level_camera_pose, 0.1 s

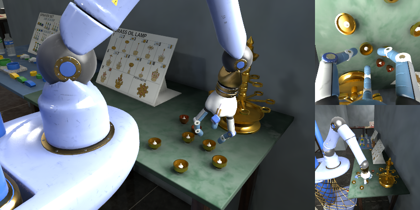R 166 430 684, -13 98 18, -60 -22 77, 55, tips 0 -36 146, 31 18 146, -31 18 146. Base. Camera 500, 0 44 90, 100 0 0
R542608421487598518440478577055t500500500i500500500m500500500 B500500500

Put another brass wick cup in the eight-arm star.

R542608421487598518439478576055
